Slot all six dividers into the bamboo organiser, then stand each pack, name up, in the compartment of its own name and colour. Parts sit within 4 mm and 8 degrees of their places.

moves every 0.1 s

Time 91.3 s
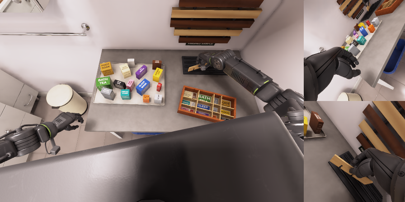C566 R565654373500599510467490594000t513534604i521544605m506545605r492534549l482533544e600591283 L414645286504599509456510411012t513474605i520448605m506449605r491466556l482467550e369554217 E488566

R482499418501455500500
R482500417501455500500
R483500417501455501500
R484500419502456501500
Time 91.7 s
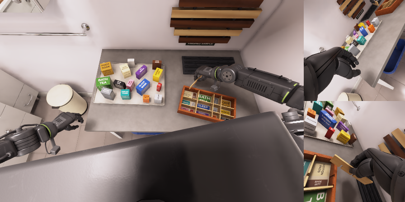C566 R559654348495599511427489567000t513534604i521544605m506545605r491534548l482534543e613577276 L414645286504599509456510411012t513474605i520448605m506449605r491466556l482467550e369554217 E488566

R484500422502458501500
R486502432502463501500
R488504445501470502500
R492509463501479502500
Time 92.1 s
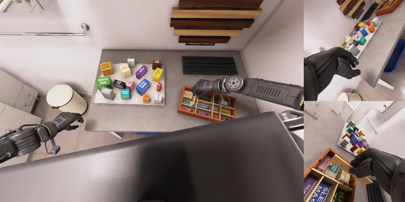C566 R555654329491599510408488537000t512534604i521544605m506545605r491534548l482534543e618570271 L414645286504599509456510411012t513474605i520448605m506449605r491466556l482467550e369554217 E488566

R495511479500488501500
R498510490
R500506496500498500500t506529484i495484492r500501499l500501499
R500503498500499500500
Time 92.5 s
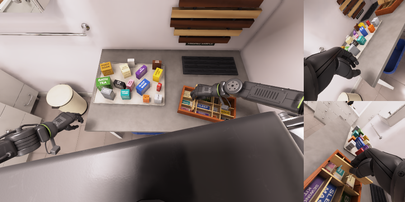C566 R554657324489599510405487527000t513534604i520544605m506544605r491535547l482535543e617572269 L414645286504599509456510411012t513474605i520448605m506449605r491466556l482467550e369554217 E488566

hold
hold
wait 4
R500501499
R500502499499500499500
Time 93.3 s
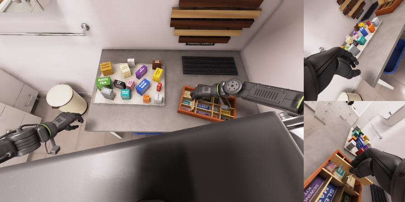C566 R554658324489599510405487527000t513534604i520544605m506544605r491535547l482535542e617572269 L414645286504599509456510411012t513474605i520448605m506449605r491466556l482467550e369554217 E488566

R499504499498500498500
R499505500
R499506500
R500507499
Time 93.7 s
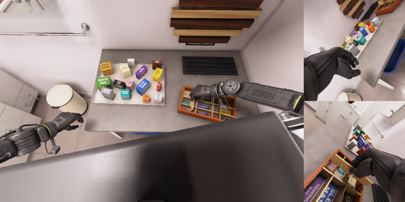C566 R554660324491599508404489527000t513534604i520544605m506544605r491535547l482535542e616574270 L414645286504599509456510411012t513474605i520448605m506449605r491466556l482467550e369554217 E488566

R500507498
R500507497
R500506498
R500506498499500500500
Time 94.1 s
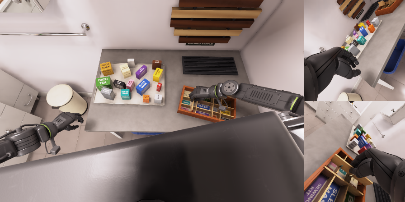C566 R554662324491599508404489527000t513534604i520544605m506544605r491535547l482535542e616576270 L414645286504599509456510411012t513474605i520448605m506449605r491466556l482467550e369554217 E488566

R500506500498500500500
R500507500497500501500
R501507501497501501500
R501507501497500501500
